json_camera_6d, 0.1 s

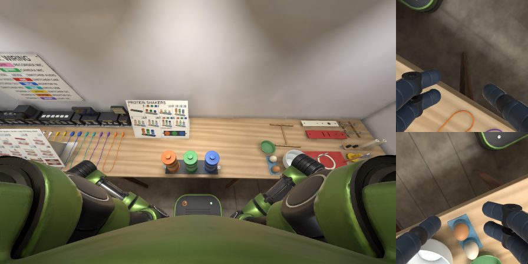R 468 263 673, -2 50 87, -93 -32 17, 43, tips 0 -31 145, 12 29 146, -12 30 146. L -519 303 697, 0 51 86, -88 42 -24, 43, tips 0 31 145, 12 -30 147, -12 -30 146. Base. Camera 924, 0 -51 -86
{"right": {"position": [0.468, 0.263, 0.673], "rotation": [-0.356, 0.806, -0.472, -0.934, -0.316, 0.165], "gripper": 0.043, "thumb": [0.000, -0.031, 0.145], "index": [0.012, 0.029, 0.146], "middle": [-0.012, 0.030, 0.146]}, "left": {"position": [-0.519, 0.303, 0.697], "rotation": [0.483, 0.753, -0.447, -0.876, 0.417, -0.243], "gripper": 0.043, "thumb": [0.000, 0.031, 0.145], "index": [0.012, -0.030, 0.147], "middle": [-0.012, -0.030, 0.146]}, "base": [0.000, 0.000, 0.000]}

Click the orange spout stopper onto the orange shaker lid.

{"right": {"position": [0.515, 0.294, 0.694], "rotation": [-0.467, 0.766, -0.441, -0.884, -0.403, 0.236], "gripper": 0.044, "thumb": [0.000, -0.030, 0.145], "index": [0.012, 0.030, 0.146], "middle": [-0.012, 0.031, 0.146]}, "left": {"position": [-0.519, 0.303, 0.697], "rotation": [0.483, 0.752, -0.448, -0.876, 0.417, -0.244], "gripper": 0.043, "thumb": [0.000, 0.030, 0.145], "index": [0.012, -0.030, 0.147], "middle": [-0.012, -0.030, 0.146]}, "base": [0.000, 0.000, 0.000]}
